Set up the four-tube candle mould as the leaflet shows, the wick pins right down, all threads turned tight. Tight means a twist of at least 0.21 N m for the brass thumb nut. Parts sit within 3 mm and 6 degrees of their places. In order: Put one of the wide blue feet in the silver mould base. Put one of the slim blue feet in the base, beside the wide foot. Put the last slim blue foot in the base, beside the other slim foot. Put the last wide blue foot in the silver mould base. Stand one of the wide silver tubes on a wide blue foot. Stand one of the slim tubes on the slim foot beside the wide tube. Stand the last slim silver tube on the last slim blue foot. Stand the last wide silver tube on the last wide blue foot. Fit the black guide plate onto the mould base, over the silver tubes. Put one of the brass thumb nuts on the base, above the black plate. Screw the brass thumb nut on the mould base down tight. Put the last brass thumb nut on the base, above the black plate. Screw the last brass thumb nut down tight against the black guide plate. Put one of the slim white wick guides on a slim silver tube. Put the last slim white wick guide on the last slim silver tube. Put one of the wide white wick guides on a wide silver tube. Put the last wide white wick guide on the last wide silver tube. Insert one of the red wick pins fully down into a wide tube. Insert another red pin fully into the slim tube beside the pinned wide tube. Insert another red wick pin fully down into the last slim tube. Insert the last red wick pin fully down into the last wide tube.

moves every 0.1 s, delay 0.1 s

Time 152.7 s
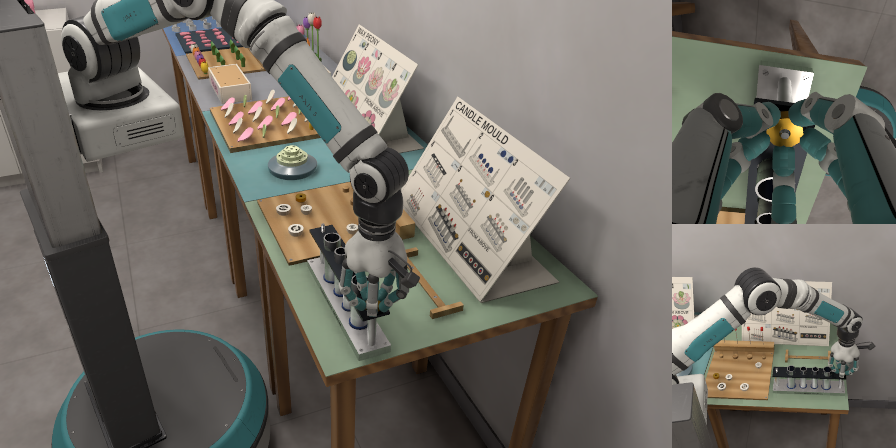C534 R517671442500600500409500542023t500481647i519494647m513517647r489516647l482494647e450549491

R499493501500478499500t500499500i500500499m500501500r499501500l499500500
R498498501500458500500t500498500i502499500m501501500l498499500
R499500500500449500500t500497500i503499500m501502500r498502500l497499500
R499500500500447500500m501501500
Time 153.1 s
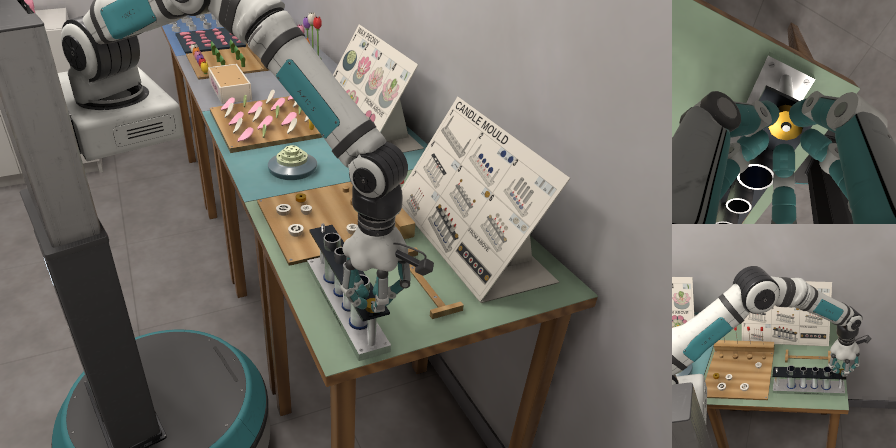C534 R517670442500600500400500502026t500480647i520494646m513518647r488517647l480493647e449548491

R498499500500447500500
R499499501500447500500
R499499501500447500500
R499499501500447500500
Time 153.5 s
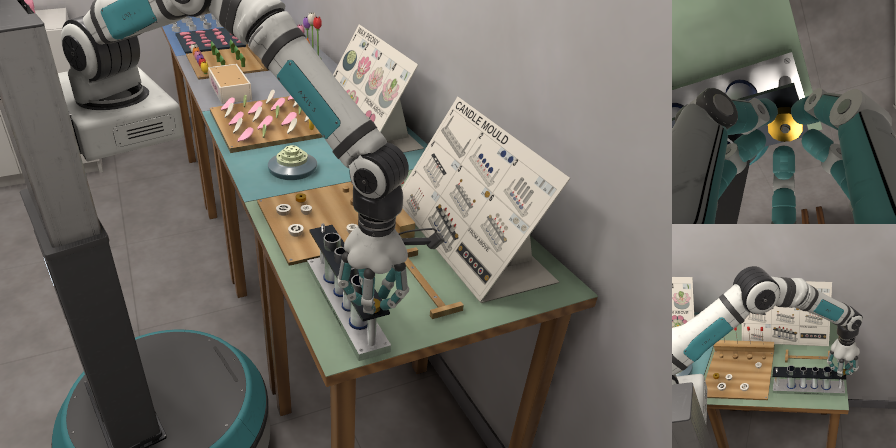C534 R517670442500600500429500430029t500478647i521493646m513518647r487518647l479493647e450548491

R499499500500447500500
R499499500500447500500
R499499501500447500500
R499499501500447500500
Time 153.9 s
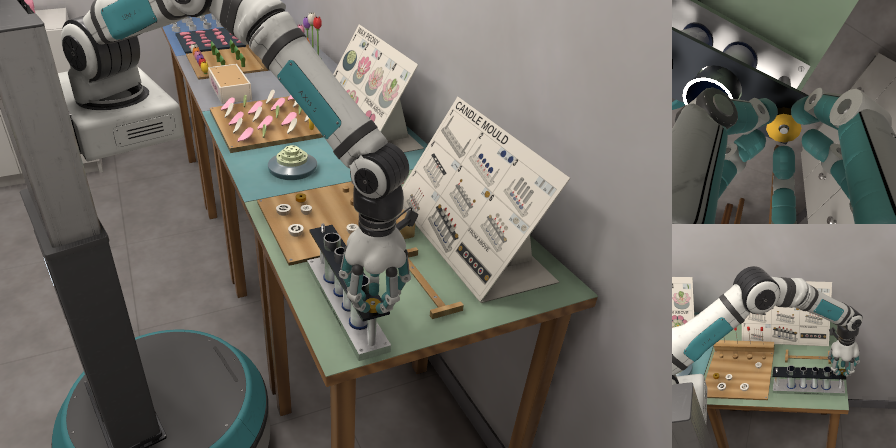C534 R517670442499600500501500400029t500478647i522493646m513518647r487518647l479493647e450548491

R499499501500447500500
R499499500500447500500
R499499500500447500500
R499499500500447500500
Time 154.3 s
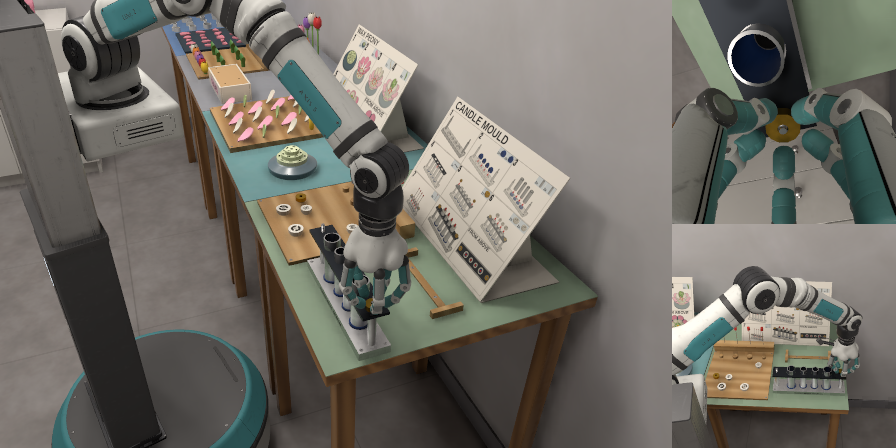C534 R517670442500600500572500430029t500478647i522493646m513518647r487518647l478493647e450548491

R499499501500447500500
R499498501500447500500
R499498501500447500500
R499499500500447500500
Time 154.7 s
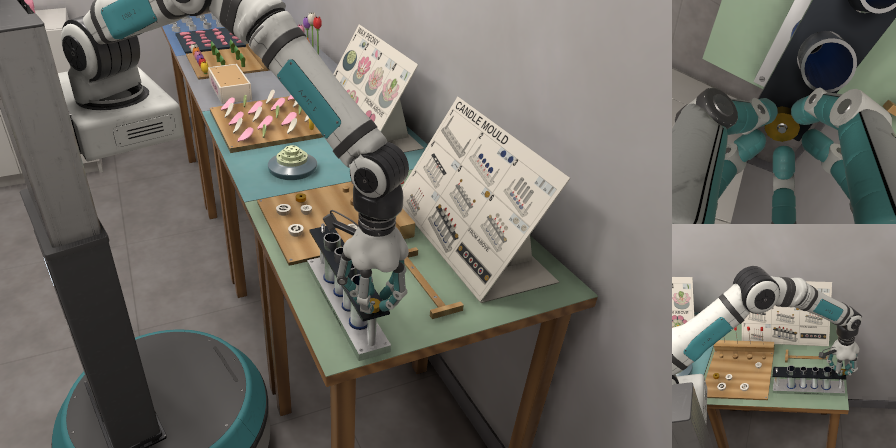C534 R517670442500600500600500503029t500478647i522493646m513518647r487518647l478493647e450548491

R499499500500447500500
R499499500500447500500
R499499501500447500500
R499499501500447500500
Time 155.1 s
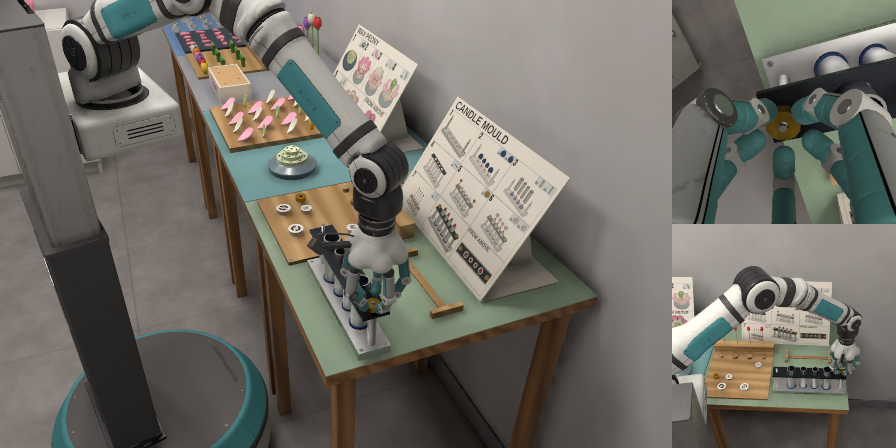C534 R517670442500600500568500573029t500478647i522493646m513518647r487518647l478493647e450548491

R499499501500447500500
R499499500500447500500
R499499500500448500500
R498501501500463500500
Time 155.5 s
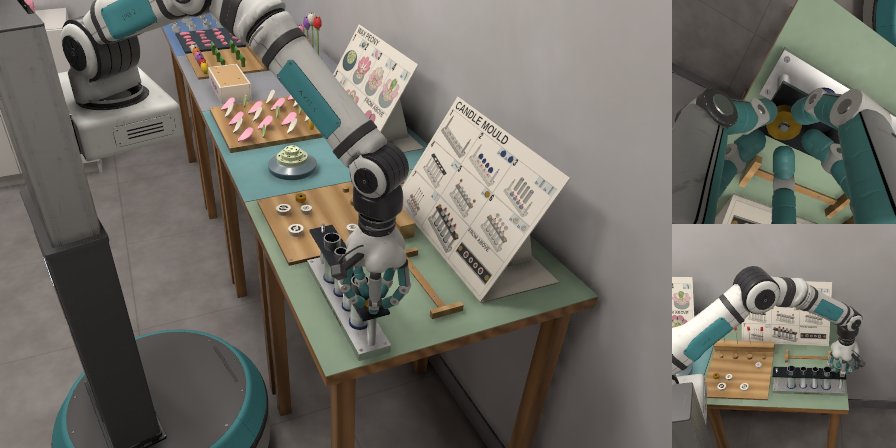C534 R517670442500600500495500600029t500478647i522493646m513518647r487518647l478493647e450548491

R498505501500484500500
R499505501
hold
hold
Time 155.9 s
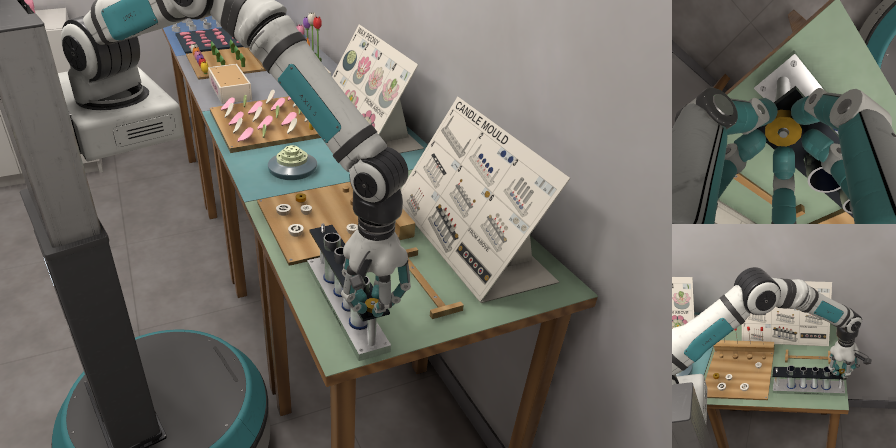C534 R517672442500600500472500596029t500478647i522493646m513518647r487518647l478493647e450549491

R499499500500503499500t500501500m499499500r501499500
R499499500500509499500t500505500i497501500m497496500r503496500l504502500
R499499500500526500500t500506500i496501500
R499499501500542500500t500501500m497495500r503496500l505502500
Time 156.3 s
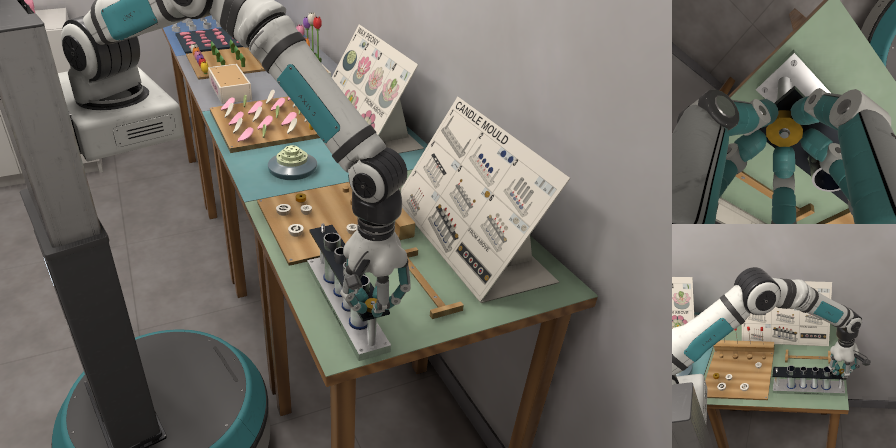C534 R517672442500600500483500598025t500479647i521494646m512517647r488516647l480493647e450549491

R499499501500550500500t500500499i500499500m500499499r501499500l505502500
R498499501500552500500t500505498i497501499m497496498r502497498l503501499
R498499501500552500500t500512495i489504495m492490494r507490494l510503494
R498499501500551500500t500517492i482507490m487484489r511484489l518505489
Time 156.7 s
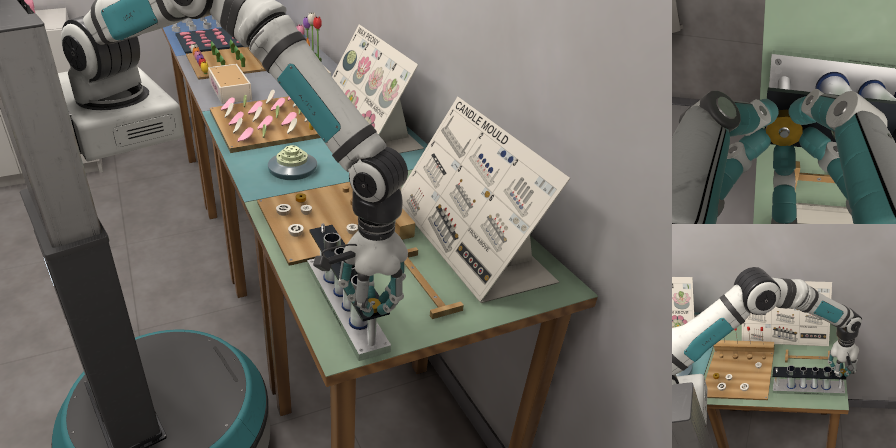C534 R517671442500600500554500584024t500479648i520493647m512516647r489516647l482495648e450549491

R499499501500551500500t500519489i480508487m486482486r513481486l521506486
R499499502500552500500t500518490i481507488
R499499502500552500500m488481487l520506487
R499498502500552500500
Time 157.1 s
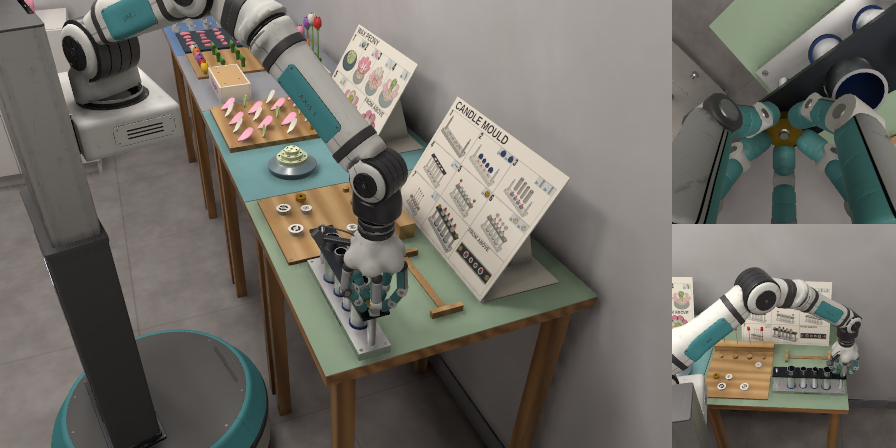C534 R517672442500600499597500523021t500481647i518495646m509516647r489515647l483494646e450549491

R499498502501552500500
R499498502501552500500
R499498502500552500500
R500498502500551500500
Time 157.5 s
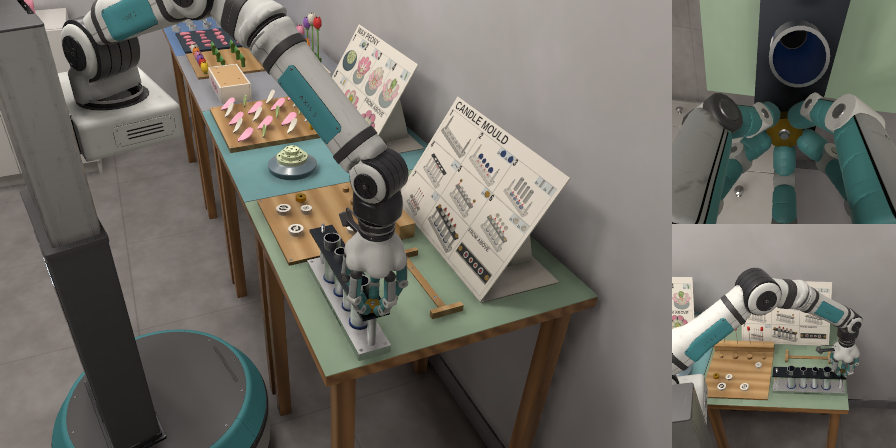C534 R517672442499600500585501448021t500481647i518494646m510516647r490515647l483495646e450549491

R500498502500551500500
R500498502500552500500t500517491i482506489m489480487r512481487
R500498502500552500500
R500498501500552500500i482508489m488482487r510479487l520503488
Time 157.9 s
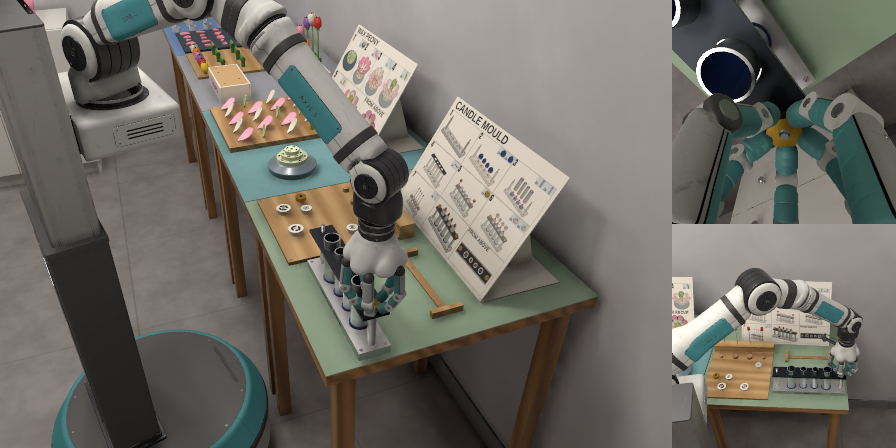C534 R517672442499600500525500403021t500482647i517492646m512514647r492517647l483497646e450550491

R500498501500552500500i483511489m485484487r507477487l521500488
R500498501499552499500i484514489m483485487r504476487l521497488
R500498501499549499500i485516489m481487488r503475487l521495489
R500498501500531500500i486518489m479488488r503474486l521493489
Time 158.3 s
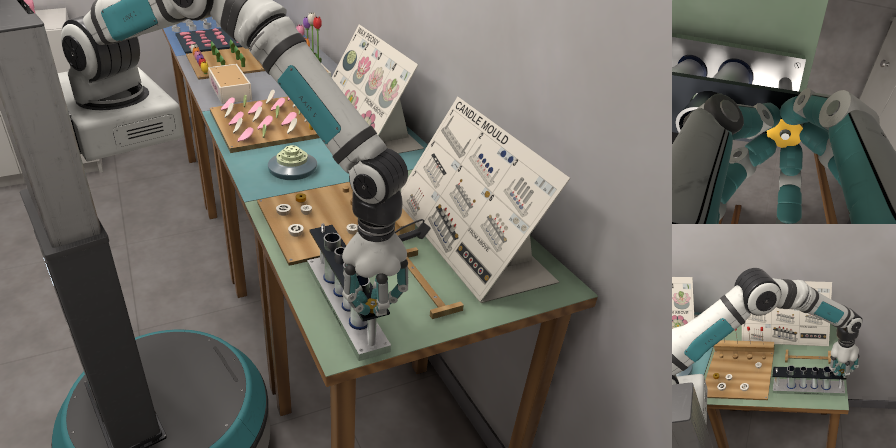C534 R517672442500600500451500413021t500482647i515488646m516511646r493517646l483501645e450550491

R500497501500512500500i486520488m477490487l521489489
Ri486521488m476490487l521487490
R500498500i487523488m475491487l521486490
Rt500512494i487515491m482490490r507483490l517492492
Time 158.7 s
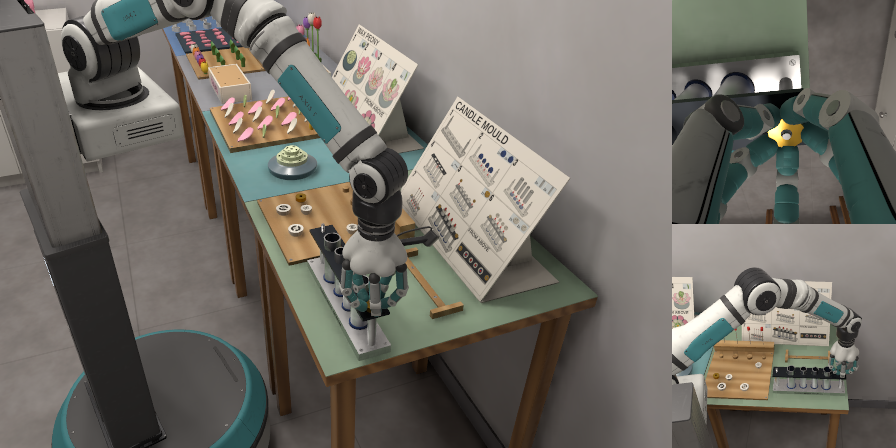C534 R517672442499600500437500423020t500483647i515488646m516511647r492516646l484501645e450549491

R500497500t500504498i496505498m494497498r502494497l506498498
Rt500499500i500499500m501500500r500501500l500501500
R500496500i501500500l499500500
R500495500m500501500
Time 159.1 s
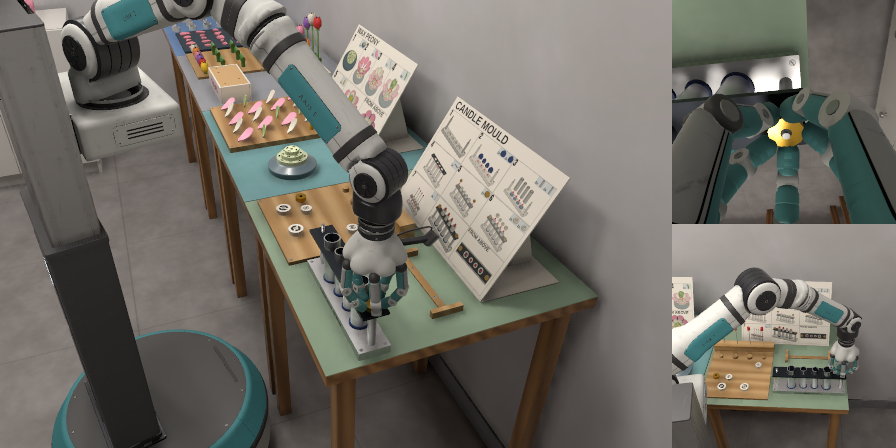C534 R517672442499600500436500423024t500481647i516487646m518511647r492518647l482502645e450549491

R500489500t500500499i501501499r500500499l500499499
R499484502t500497499i503499499m501503499r499502499l498498499
R497483506t500493500i508500501m502507500r495505500l494495501
R494484513500499500500t500493500i508502501m500508500r494504500l494494501
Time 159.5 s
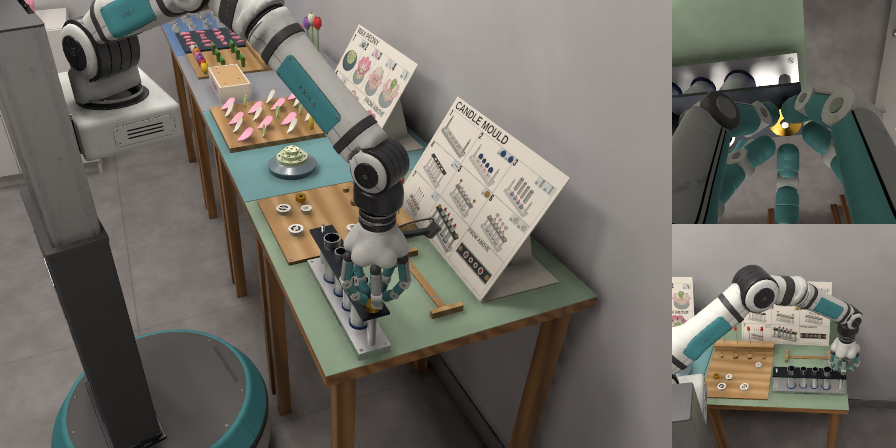C534 R517667443500600500436500423026t500480646i517488645m518513646r491518646l481501644e449547492

R491488525500495500500i506503501m499507500l495494501
R488491536500489500500i503503500m498504500l497495501
R485494544500480500500i501502500m498502500
R484496549501472500500r499500500
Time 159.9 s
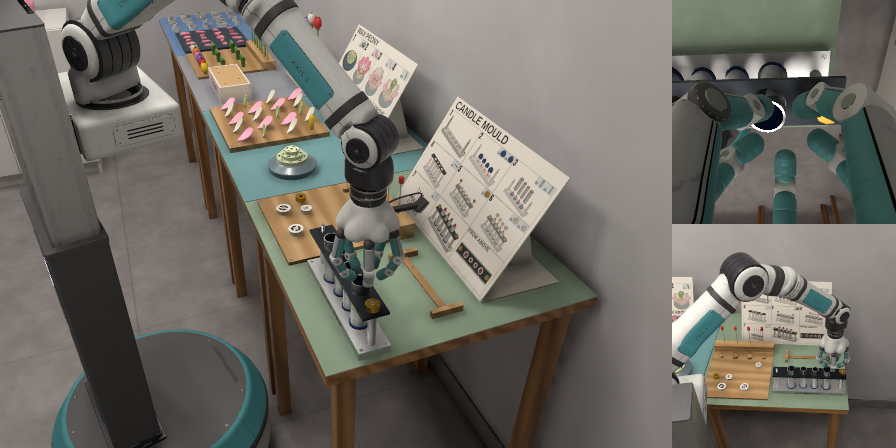C534 R513662455500600500445500416036t500474646i525491646m517520646r486522646l476494646e446538497

R483498551501469500500
R483500550500468500500
R483502550500468500500
R484502551500469500500l500499500
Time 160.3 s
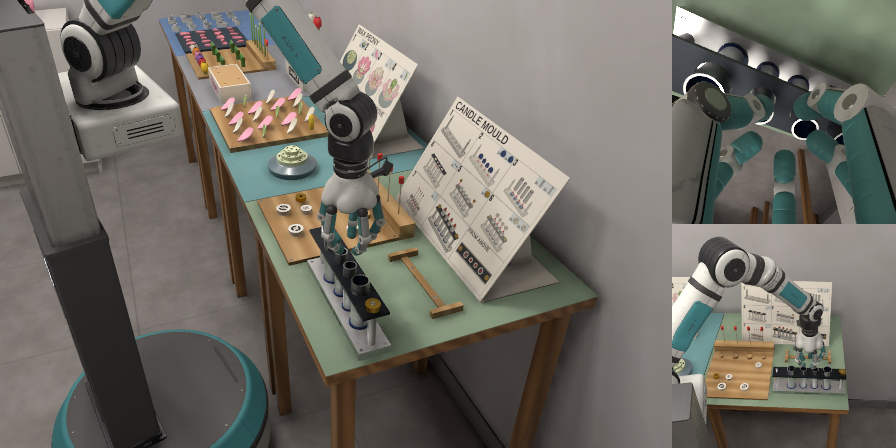C534 R507662477500600500489500401037t500474646i525491646m516521647r485522646l475493646e443528508

R484503551501469501500
R483504551501469501500
R483505550500469500500
R483505550500469500500
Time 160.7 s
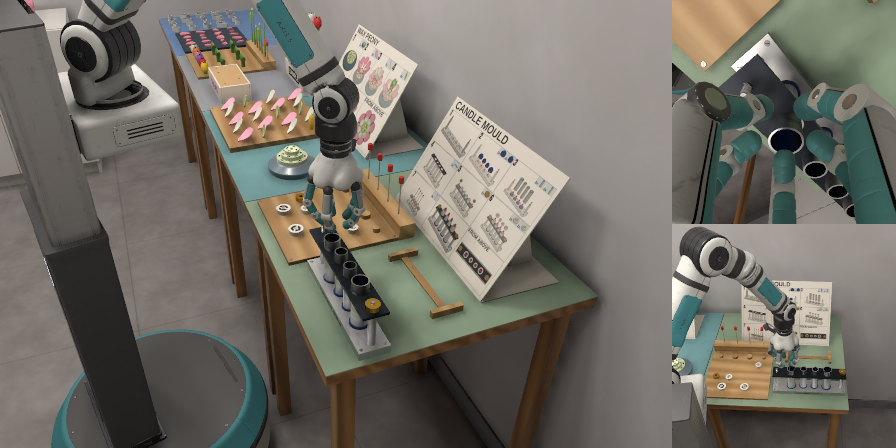C534 R500664499499600500536500407037t500474646i525491646m516521647r485522646l475492646e441522518

R483506550501468500500
R484508550501468500500
R484509549501469500500
R484509549501469500500
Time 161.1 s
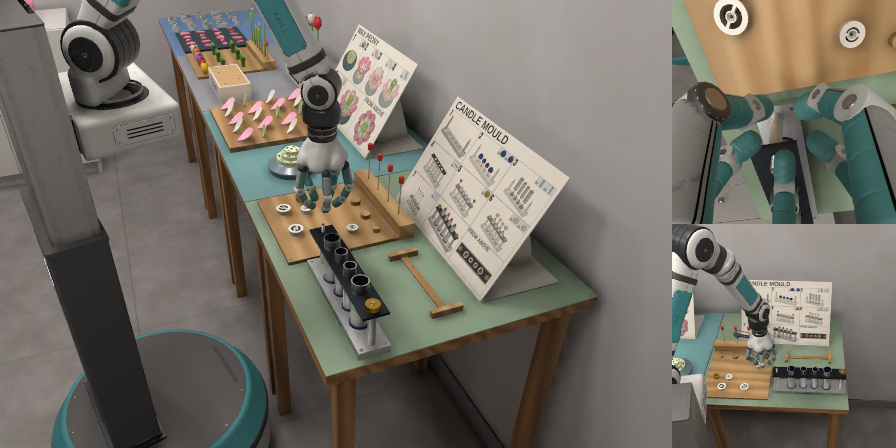C534 R493667521500600499575500434037t500474646i525491646m516521647r485522646l475492646e440519528

R484510549500469500500
R483512549500469500500
R483514549501469500500
R484516548501469500500
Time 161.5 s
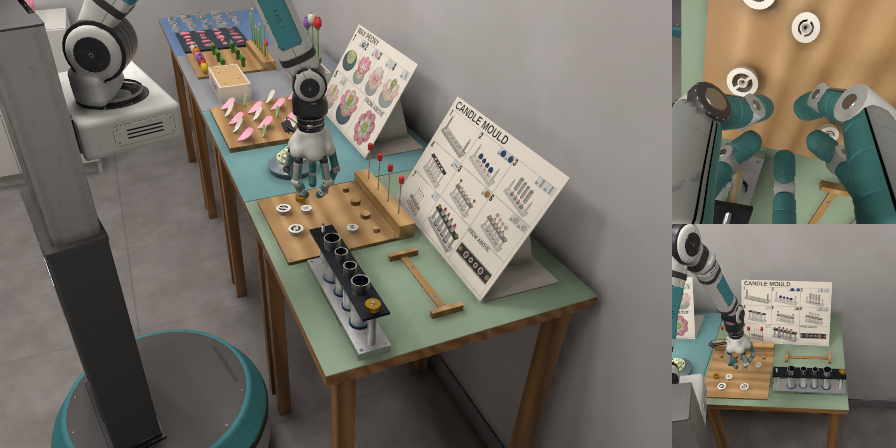C534 R487673543500600499597500476037t500474646i525491646m516521647r485522646l475492646e440519539

R485518546501470500500
R485521544501473500500
R488524537501484500500
R490526529
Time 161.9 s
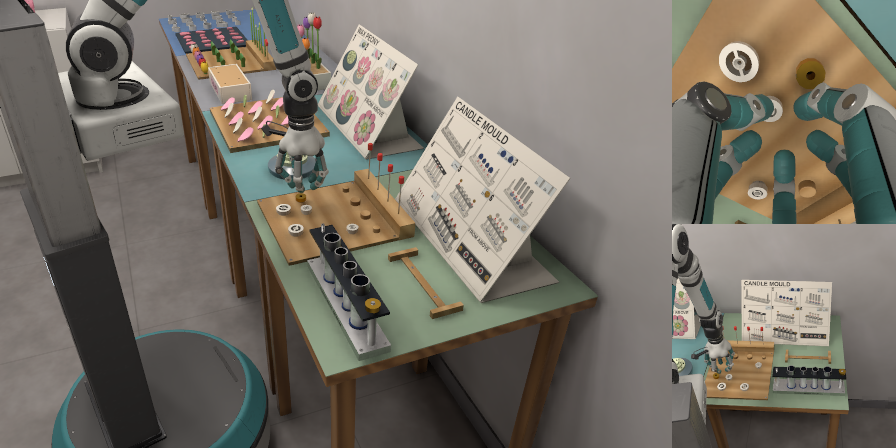C534 R481682563500600499598500518037t500474646i525491646m516521647r485522646l475492646e444523552

R494522517
R496517507
R499509502
R499503500500500500500
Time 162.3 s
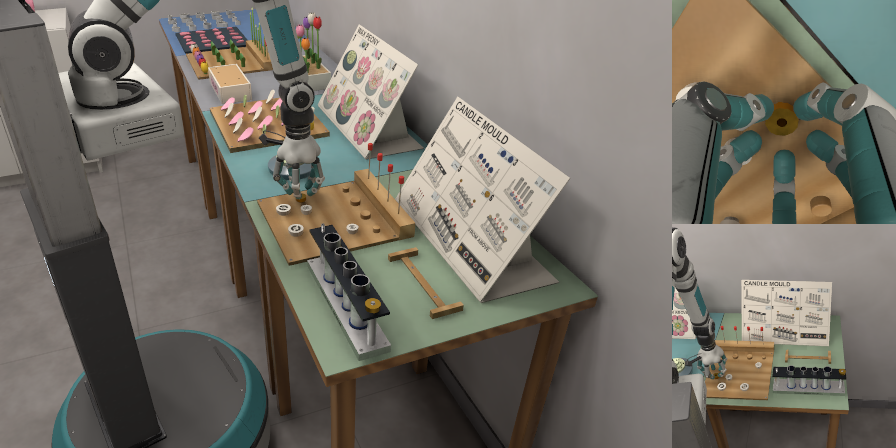C534 R478691569500600500598500519037t500474646i525491646m516521647r485522646l475492646e449530559

R500499499
hold
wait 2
R500500498
R500500497
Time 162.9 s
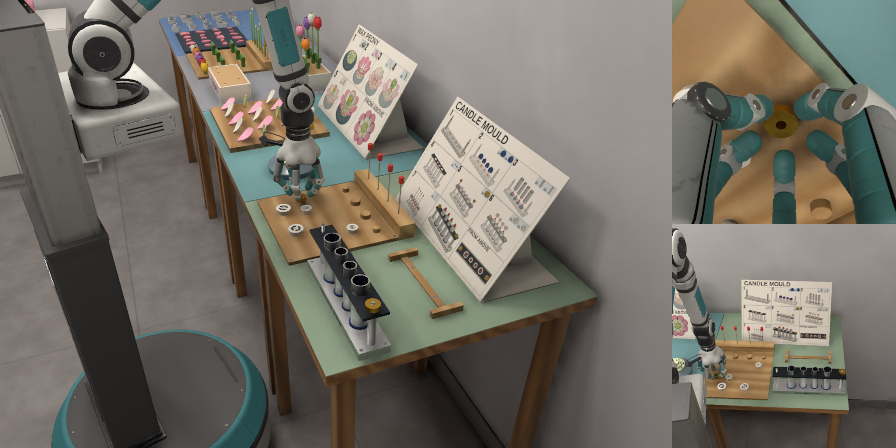C534 R479691570500600499598500519037t500474646i525491646m516521647r485522646l475492646e449531560

hold
hold
hold
R499505499t500502500i499501500m498498500r501498500l502501500
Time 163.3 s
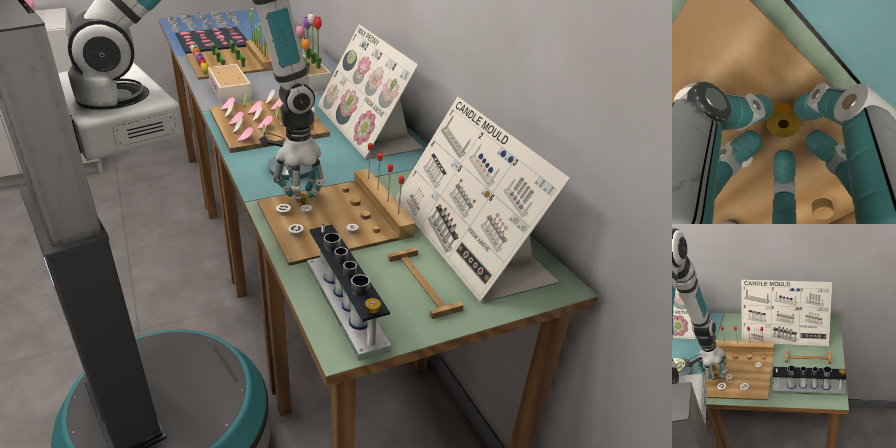C534 R479691569500600499598500519037t500474646i525491646m516521647r485522646l475492646e450531559

R499509499t500505500i497502500m497496500r502496500l504501500
R499509499m497496500
R500506499t500505500i496501500m497496500r502496500l504501500
R500503499t500505500i496501500m497496500r503496500l504502500
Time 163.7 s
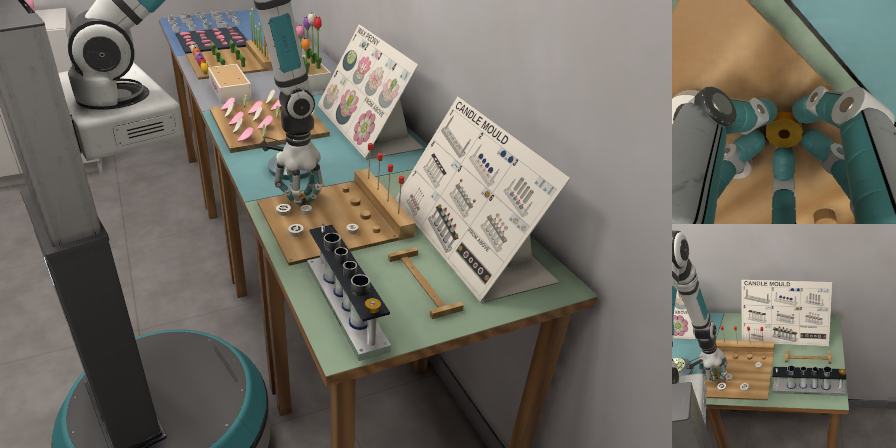C534 R479695569500600499598500519029t500478646i522493646m513518647r486518646l478493646e452534560

Ri496501500m497496500l504502500
Rt500499500i496501500m499499499r503496500l504502500
Rt500501499i499500499m498498498r501499499l502500499
Rt500505498i495502497m495494496r504495497l506502497
R499499499t500509496i491503494m493490494r506492494l510503494
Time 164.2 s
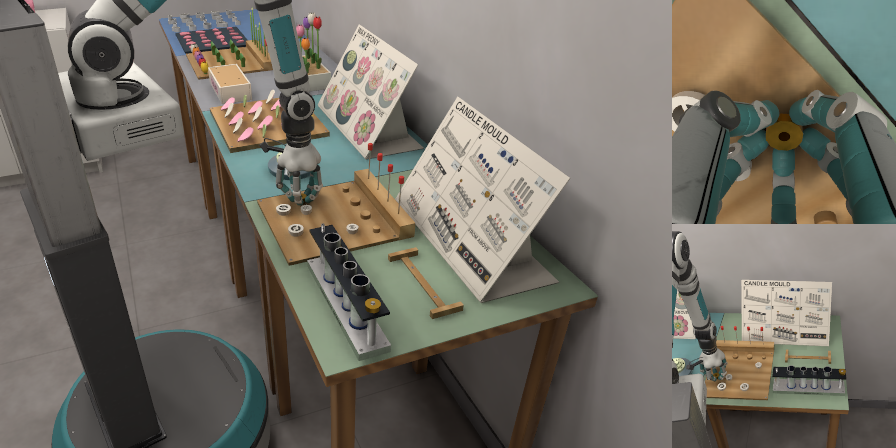C534 R479695569500600499598500519024t500480647i520493647m512516647r488516647l481494647e452534560

R500492498t500510496i488504494m492489494r507490494l512504494
R501485494500498500500
R503479485500487500500i490503495l511503494
R505476476501474500500
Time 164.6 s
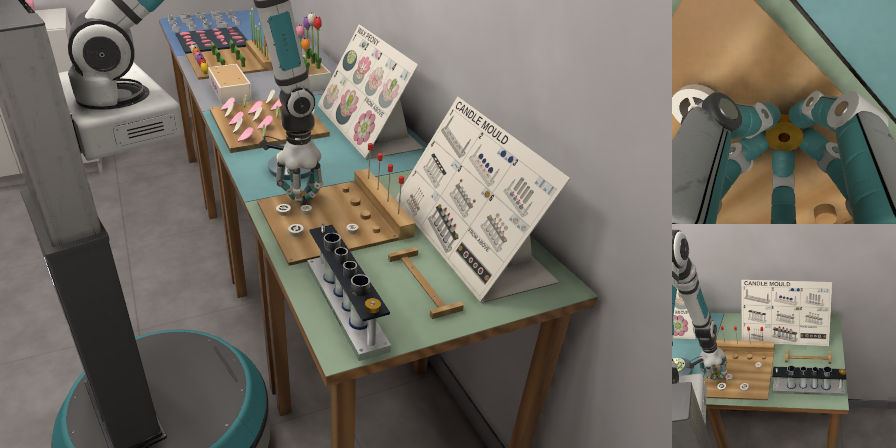C534 R479692568500600499598500520021t500482646i519494646m511515646r488515646l482494646e451532559

R507476470501465500500
R507479467500460500500
R507481466499457500500
R508483466499457500500
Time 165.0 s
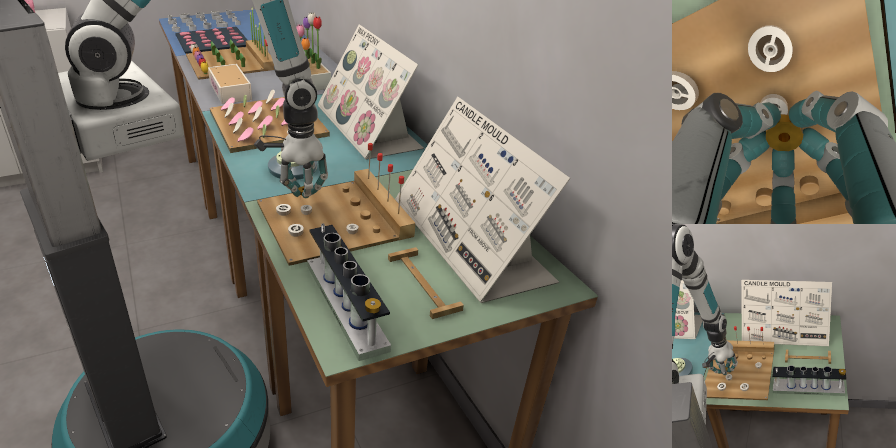C534 R481683556500600500578500563021t500482647i519494646m511515647r488515646l482494646e446525549

R508484466500458500500
R508484465500458500500
R508485464499457500500
R508486465499457500500t500509495r508492494
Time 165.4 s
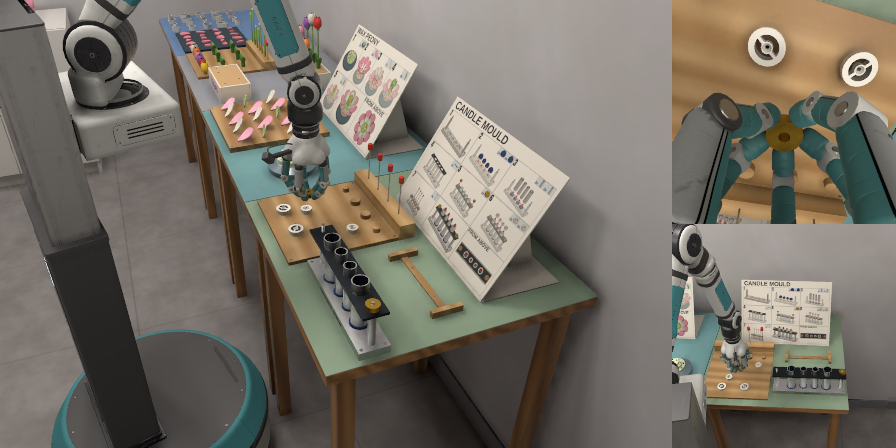C534 R485676541500600501525500597021t500482647i519494646m511515647r488515646l482494646e442520539

R508486465500458500500
R508486464500458500500
R508488464500457499500
R508489464500457499500
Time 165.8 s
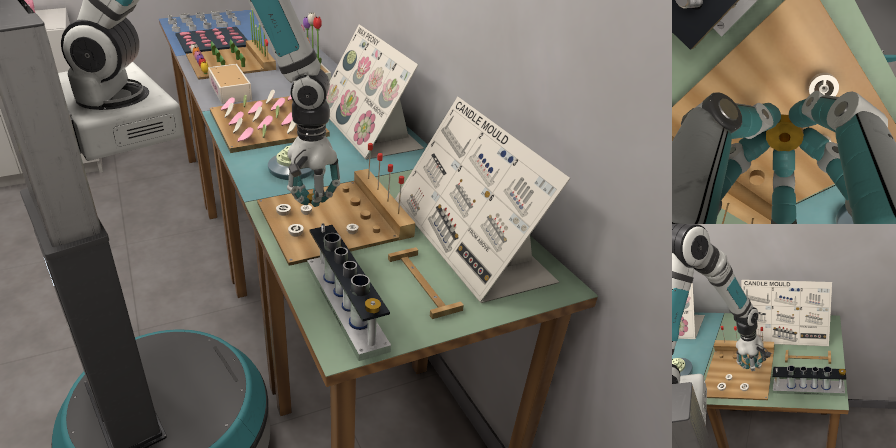C534 R489670526500600500463499593021t500482646i519494646m511515647r489515646l482495646e439518531

R508490464499461500500
R508491464499469500500
R506495468499479500500
R505499476500490500500
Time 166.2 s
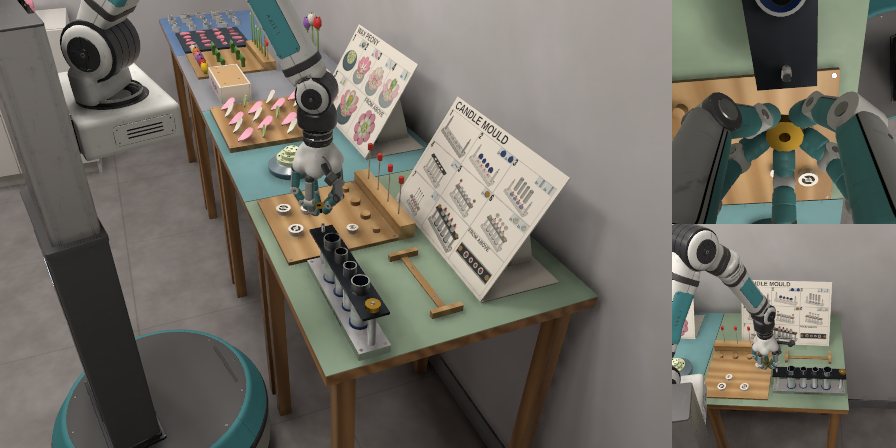C534 R493666510500600500419500558021t500482646i519494646m511515647r489515646l482495646e438518524

R503502486
R501501494
hold
Rm492489493l511501494
